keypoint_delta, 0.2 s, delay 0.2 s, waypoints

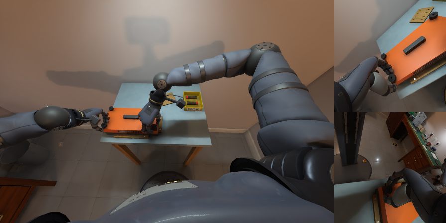R -63 477 248, 5 100 6, -65 8 -75, 34, tips 15 22 125, 24 71 126, 6 71 125, -10 40 66, -22 39 60. L -309 478 256, -1 100 -8, -6 -8 -100, 35, tips 15 -22 125, 24 -72 125, 7 -72 125, -10 -41 66, -22 -39 59. Base. Head -14 55. Camera 564, 0 82 57, 100 0 0

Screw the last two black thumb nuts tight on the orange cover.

R508500499440500516528500491t500500500i500500500m500500500r500500499l501500500 L493500498561500520469501492t500501500i500500500m500500500r500500500l500500499 B500500500 E502500
